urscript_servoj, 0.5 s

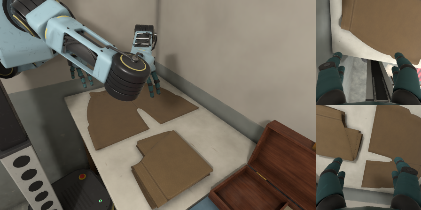R joints 27 64 -37 122 67 -96 -45, 387 -270 259, 0 -1 -100, 0 100 -1, 112, tips 19 -66 131, 19 66 131, -19 66 131, -19 -66 131. L joints -20 -8 -29 131 -18 -115 108, 272 95 189, 0 -1 -100, 0 -100 1, 112, tips 19 66 131, 19 -66 131, -19 -66 131, -19 66 131. Torso joints 879. Base. Camera -89 -804 669, 59 56 -57, 71 -71 4
servoj([0.4764, 1.1119, -0.6523, 2.1379, 1.1609, -1.6820, -0.7771]) # right
rq_move(0) # right
set_thumb([0.019, -0.066, 0.131]) # right
set_index([0.019, 0.066, 0.131]) # right
set_middle([-0.019, 0.066, 0.131]) # right
set_ring([-0.019, -0.066, 0.131]) # right
servoj([-0.3536, -0.1339, -0.5101, 2.2829, -0.3128, -2.0105, 1.8846]) # left
rq_move(0) # left
set_thumb([0.019, 0.066, 0.131]) # left
set_index([0.019, -0.066, 0.131]) # left
set_middle([-0.019, -0.066, 0.131]) # left
set_ring([-0.019, 0.066, 0.131]) # left
set_torso([0.879])
set_base([0.000, 0.000, 0.0000])

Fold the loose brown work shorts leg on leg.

servoj([0.4843, 1.0990, -0.6584, 2.1380, 1.1543, -1.6929, -0.7696]) # right
servoj([-0.3590, -0.1291, -0.5020, 2.2905, -0.3059, -2.0087, 1.8792]) # left
set_base([-0.014, -0.099, -0.0696])
